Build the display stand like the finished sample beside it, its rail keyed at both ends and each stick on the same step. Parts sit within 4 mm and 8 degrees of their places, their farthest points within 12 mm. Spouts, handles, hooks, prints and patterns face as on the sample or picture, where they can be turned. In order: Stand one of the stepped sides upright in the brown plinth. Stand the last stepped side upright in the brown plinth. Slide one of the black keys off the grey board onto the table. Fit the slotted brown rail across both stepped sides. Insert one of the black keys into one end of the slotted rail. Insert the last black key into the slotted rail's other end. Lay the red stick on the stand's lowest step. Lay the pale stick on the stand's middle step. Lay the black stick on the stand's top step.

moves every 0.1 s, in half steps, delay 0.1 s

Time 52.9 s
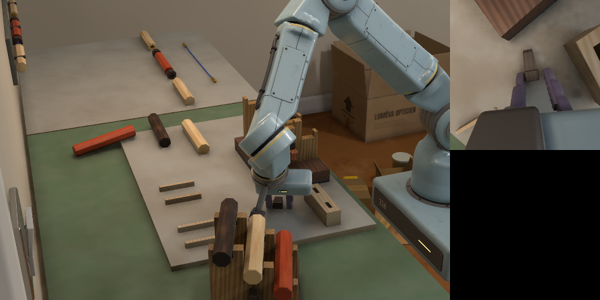C527 R517684555506590543599499487023e546586588

hold
hold
R500500500
R500494500500498500500
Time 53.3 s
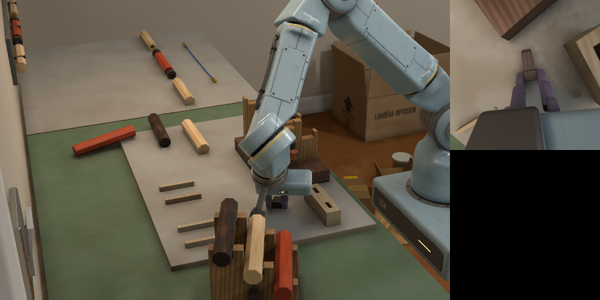C527 R517684555507590543599499487018e546587588

R504484498500494496500
R510472493497486484500
R516464491495474472500
R523462489492462458500
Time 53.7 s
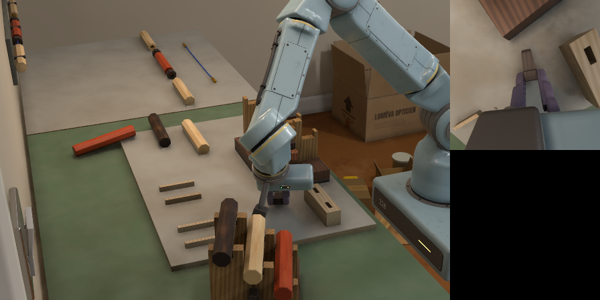C527 R519680555509590543600494493018e547585589

R529464486487452449500e491506515
R531466484483446445500e485512517
R533468484479446443500
R535472482475448443500
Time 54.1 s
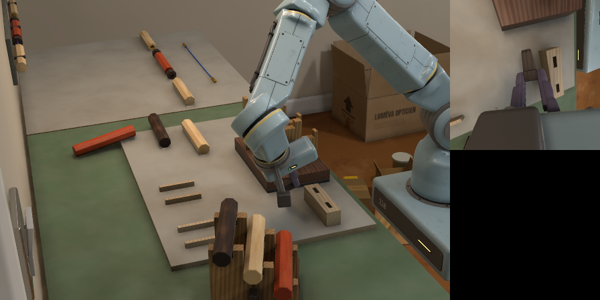C527 R524672552526588540588461528018e546586592

R533476482471448443500
R533480482467450446500e473528515
R533484482463452446500e467534518
R531490484459454448500e467538520
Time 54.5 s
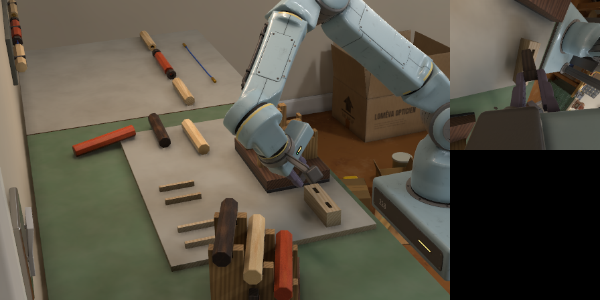C527 R532667548547580536548442566018e541590594

R533492480455456448500e465542518
R531496482453460450500e463546520
R531498482449462453500e461552520
R529502484452466457500e463556520
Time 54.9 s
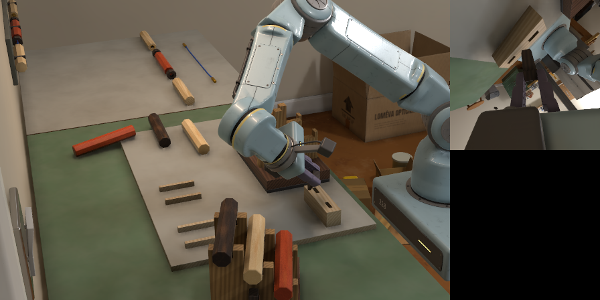C527 R539665544566569530501459591018e534599599

R525502485456470462500e467554518
R519502489464480472500
R512500493477488483500
R506500498490494493500
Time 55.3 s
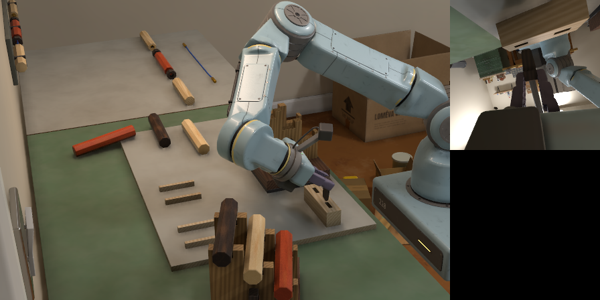C527 R544665541578558525473494596018e527610602

hold
hold
hold
R500504500
R500508500502500500500
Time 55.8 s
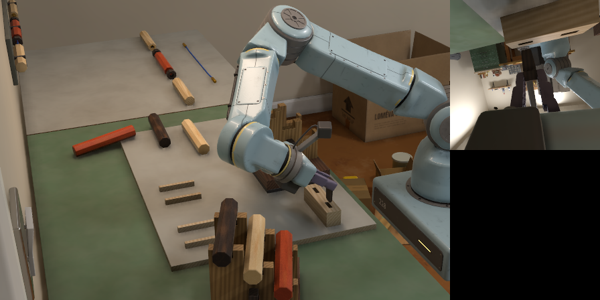C527 R545665540579556524471500596018e526611603

R500512500
R500514500
R500512500
R500508500
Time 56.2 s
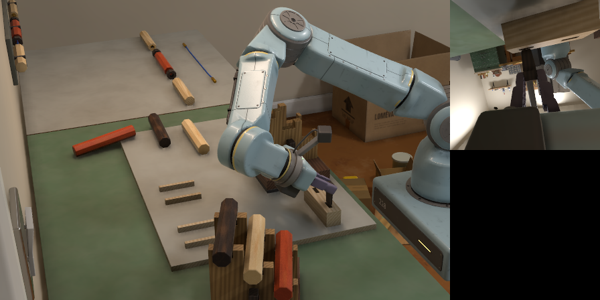C527 R545667540579556525471499596018e525613602

R500504500
hold
hold
R500506500
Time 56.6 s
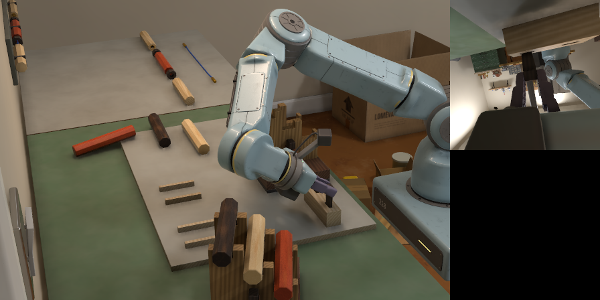C527 R545668540579556525471499596018e525613602

R500514500
R500524500
R500528500
R500522500e492518498
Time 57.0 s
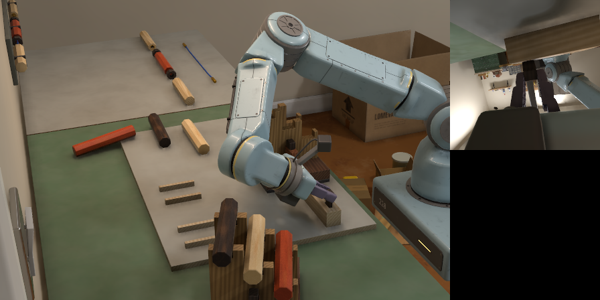C527 R545672540579556525471499596018e524615602

R500516500500498500514e492518498
Re496508498
R500502498500500500500
hold
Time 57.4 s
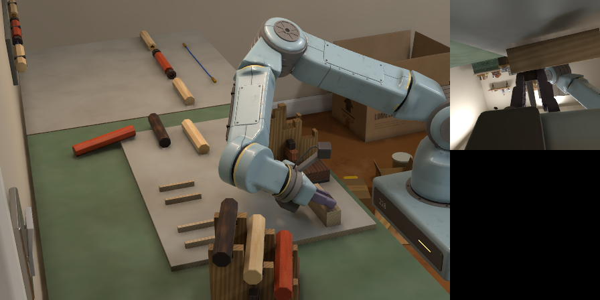C527 R545675541579556526470499595018e523617601

hold
hold
hold
R496496494
R491492488498500500500
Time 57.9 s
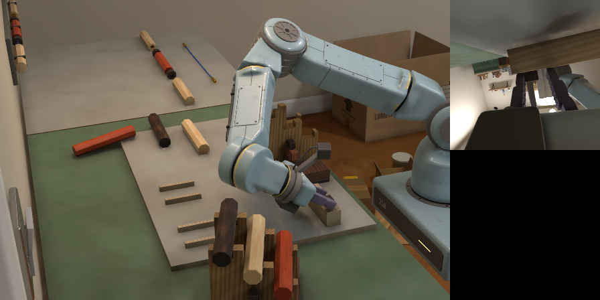C527 R545675540579556525470499595032e523618601

R487488489488496503500
R484484495476492505500
R486484503456484510500
R492488506441476515500e507496560
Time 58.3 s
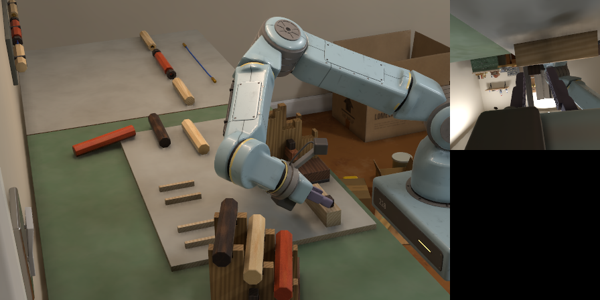C527 R542672538577559522467507594032e524617601

R501492512433470522500e508502576
R507494514427464526500e511504586
R509492514427460530500e514504583
R507494514432456534500e516510581
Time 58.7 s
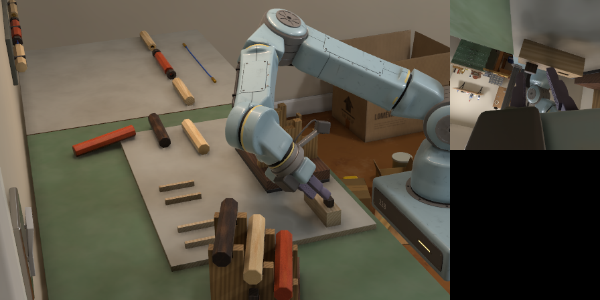C527 R542670541564577505444542571032e525616617

R507494514436454539500e518512577
R507492514440454543500e522512575
R507490514446452547500e524512569
R505490514451450551494e526512567
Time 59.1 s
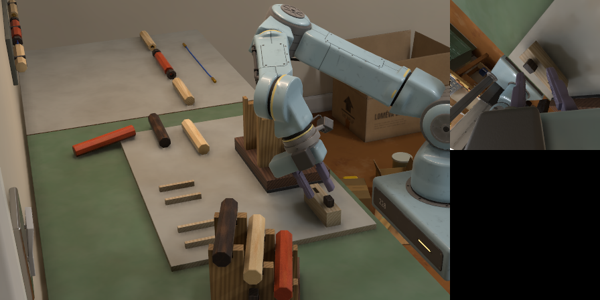C527 R544669543542589482414546523032e529618634

R505492514459454550500e525510559
R505494512466460546500e523510551
R504494508476472533500e516510537
R502496506485482521500e511508523
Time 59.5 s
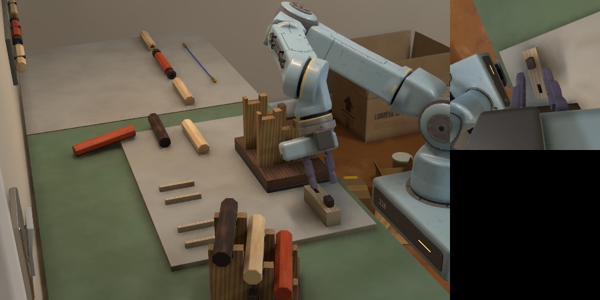C527 R545667546518591463403511479026e535621647

R500500502495492510500
R500500500
hold
hold
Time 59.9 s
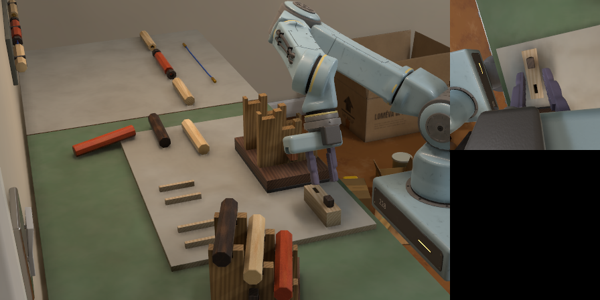C527 R545667547512590458404500471026e536621650

R502504498
R502512496500502500500
R503522490500504500500
R503530486
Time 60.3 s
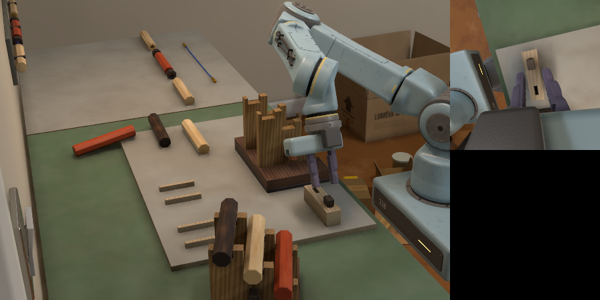C527 R545668546512590458404500472026e536621649

R501530484
R499528486
R499518490e487514489
R498510496500502500473
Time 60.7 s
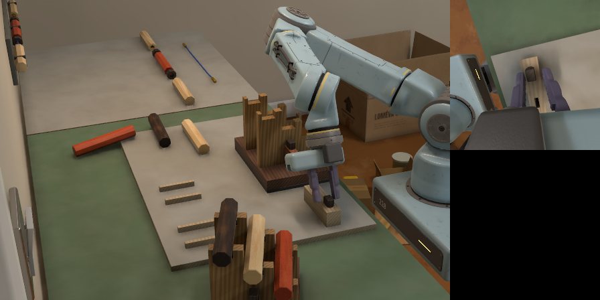C527 R546675543512590458404500473026e533623646

R498504498
hold
R500500500
hold
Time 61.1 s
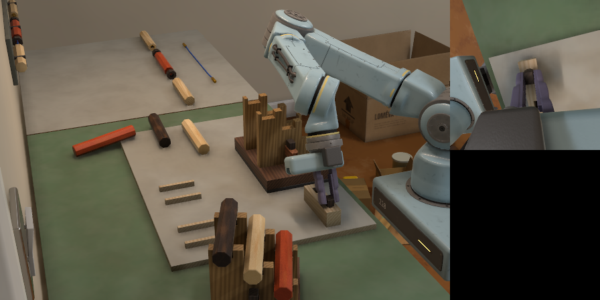C527 R545675542512590458403500474013e532625645

hold
hold
R502492502
R502482502
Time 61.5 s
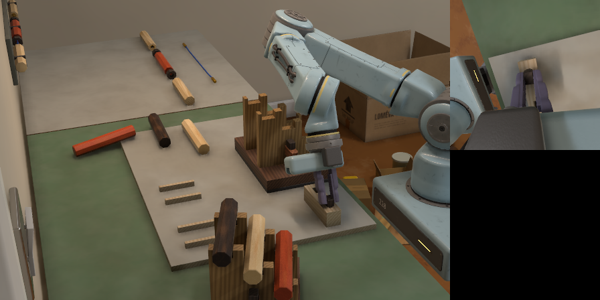C527 R545675542511590458403500474012e532625645

R500466506
R497450514
R492436532
R485432553e541484550
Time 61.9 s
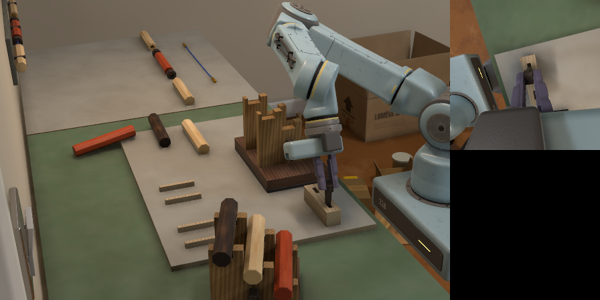C527 R545667545511590458404500474012e535621647

R476430573500498500500e552492565
R473434588e562494571
R471440596e566496571
R469444600e568496567
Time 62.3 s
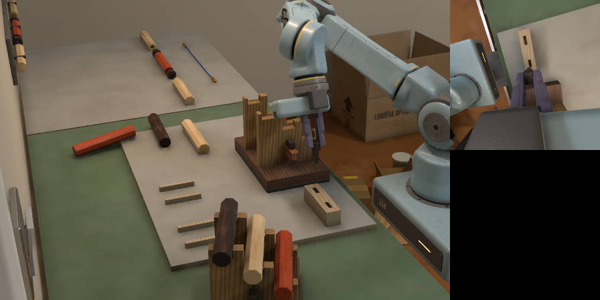C527 R540652562512590458404500473012e546618660

R467452600e565498559
R467458604e567498553
R466464606e564498545
R464468608e562496539
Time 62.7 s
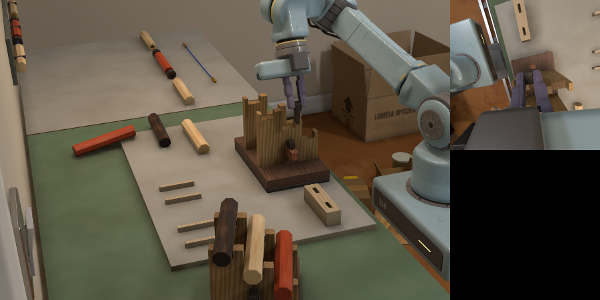C527 R533642584512590458404500473012e561618674

R464474610502498500500e558496533
R464482612e552496527
R464496608e545500524
R465512602
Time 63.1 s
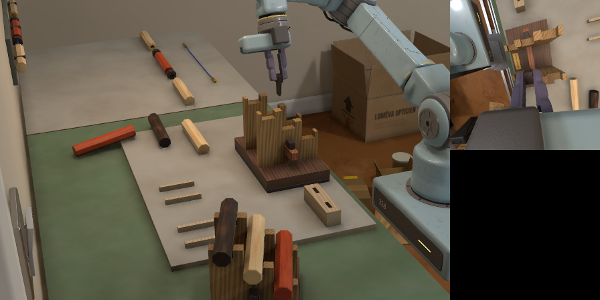C527 R525636608512590458404500472012e573617681

R472536580500498500500
R479558551
R491572517e497546518
R501570486e489552517
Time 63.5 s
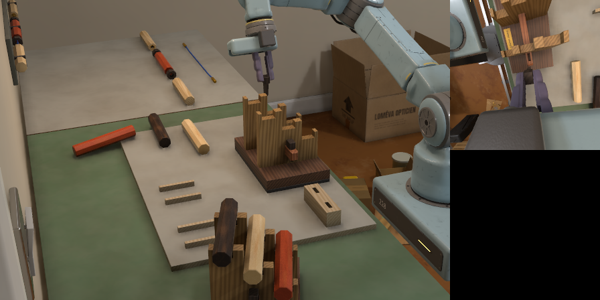C527 R520645623513590458404500471012e579621686

R505554476
R505534480
R505516488
hold
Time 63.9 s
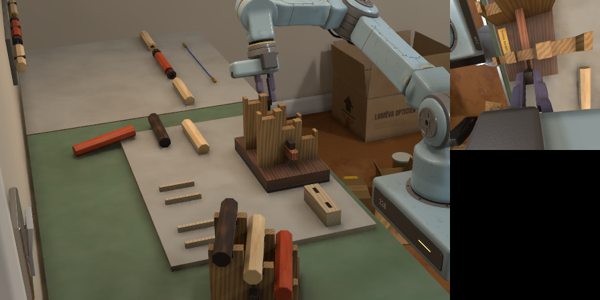C527 R521656618513590458404500471012e577629688

hold
hold
R500502498
R502506494502500500500
R504510492504500502500
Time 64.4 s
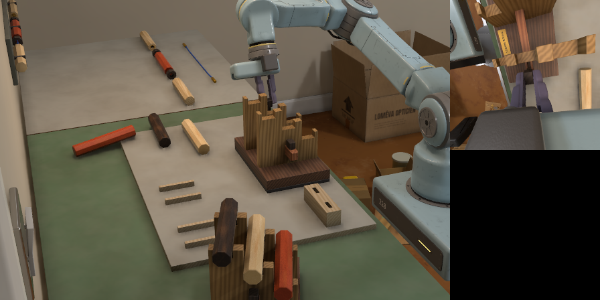C527 R521656618513590458404500471012e577629688

R504514492
R502520494
R500524496
R502526496
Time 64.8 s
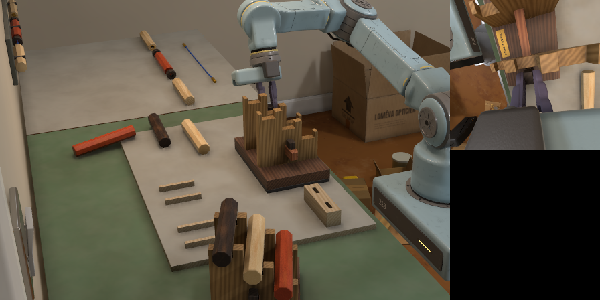C527 R522659616512591459404500471012e576630688

R502530496
R500532496e494524504
R500532496e494524504
R502526496e496516502
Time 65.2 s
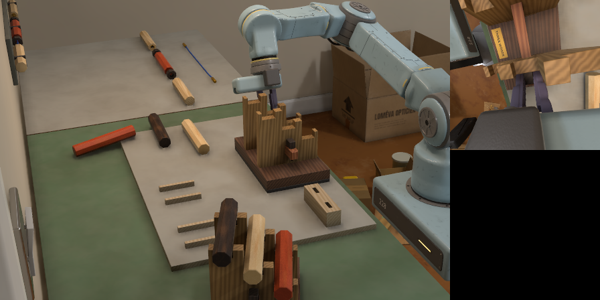C527 R522664616512591459404500471012e576633689

R502520498e498512502
Re496510500
hold
hold
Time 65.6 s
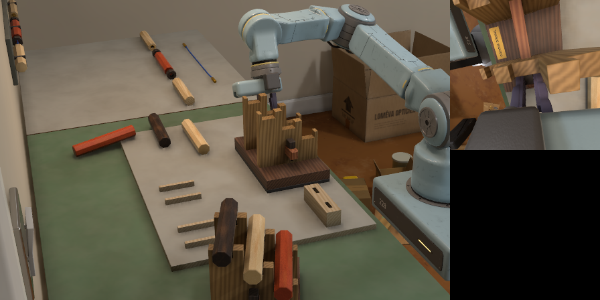C527 R522666616511591459404499471012e576635689

R500508498
R500504498500500500514
R500502498
hold
hold
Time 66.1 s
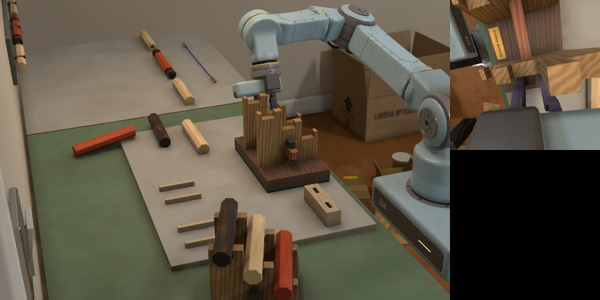C527 R522666616511591459404499472026e576635689

R502500500
R504494504
R507486510
R501472516
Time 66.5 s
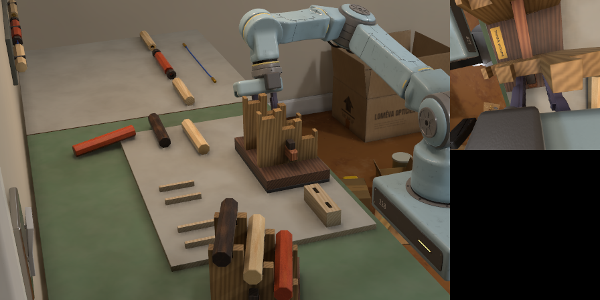C527 R522665616511591459404499471027e576635690

R489462521502504500500
R469464526504512498500
R449474529506522498513e485474485
R423492528508536496500e471484482
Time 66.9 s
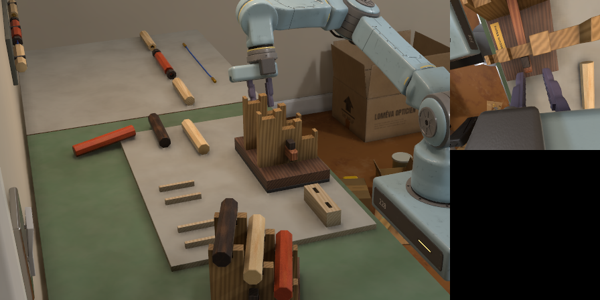C527 R518658621509591460403500478027e578629689

R403510527510546495500e455490474
R389520528510552495500e446496471
R385524528510556497500e442502469
R383524528510556499500e440506465
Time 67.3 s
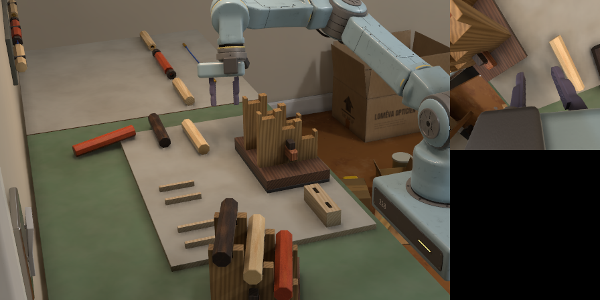C527 R497660627500594465401504513040e569627683

R387526526508556500500e440508463
R385526526506558500500e438512459
R385524526504558502500e438516457
R385524528502556502500e435522451
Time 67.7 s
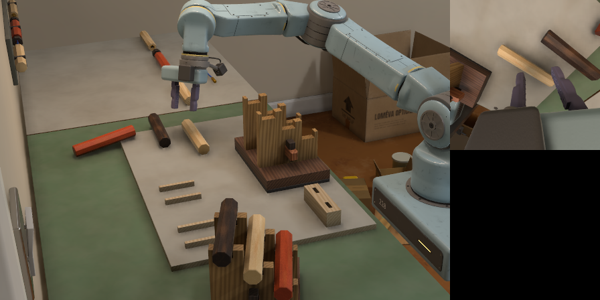C527 R472665633487595473415504552040e556628675

R385526528500556504500e433526447
R397524523500552504500e437524445
R411518521500544504500
R437516513500532504500
